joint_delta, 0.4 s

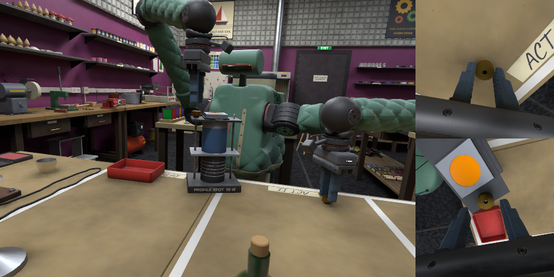R joints 145 10 -126 96 -35 72 133, 679 101 255, 0 0 -100, 97 25 0, 44. L joints 129 78 -123 124 99 -90 -12, 588 454 25, 0 0 -100, -82 -57 0, 26. Torso joints 460. Base. Camera 1277 449 280, -87 -45 -19, -47 88 4

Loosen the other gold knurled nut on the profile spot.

R492495493513490481508500 L500501500501499500501518 B500500500
